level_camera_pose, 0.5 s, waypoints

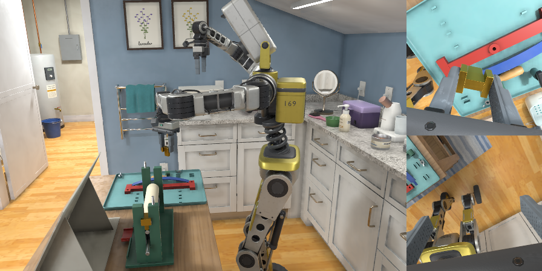R -16 154 1685, 0 100 0, 25 0 97, 110. L -162 434 1291, 0 100 0, -82 0 57, 37. Base. Camera 635, -1 28 96, 100 2 0
R496538671500600500525500597110 L460608573500600500418500557037 B500500500

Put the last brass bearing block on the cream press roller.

L454590541500600500462500593026
